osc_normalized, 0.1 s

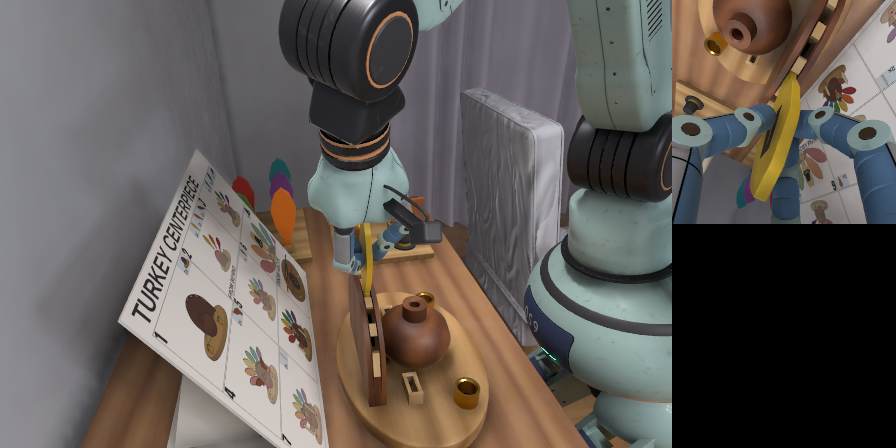R 366 135 215, -7 -36 -93, 100 -2 -6, 7, tips 0 -15 146, 7 6 144, -7 6 144. Base. Camera 427 559 481, -7 -88 -47, -99 11 -6

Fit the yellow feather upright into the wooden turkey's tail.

[0.005, 0.005, 0.009, 0.000, 0.000, 0.000, 0.59, 0.000, -0.074, 0.000, 0.061, 0.030, 0.012, -0.061, 0.030, 0.012, 0.000, 0.000, 0.000]
